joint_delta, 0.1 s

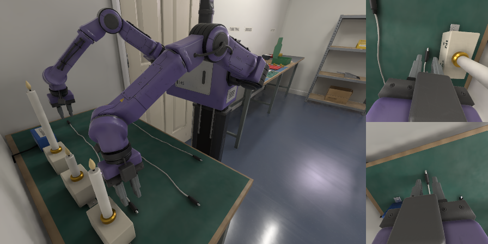R joints 133 15 -19 86 1 -49 96, 515 -496 51, -3 -22 -98, -99 14 0, 28. L joints 121 -14 9 65 3 -68 123, 613 136 51, 3 21 -98, 98 -17 0, 28. Torso joints 685. Base. Camera 773 421 456, -70 -51 -49, -60 80 3

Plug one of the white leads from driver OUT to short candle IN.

R469504506487498519497500 L475493490492492519500500
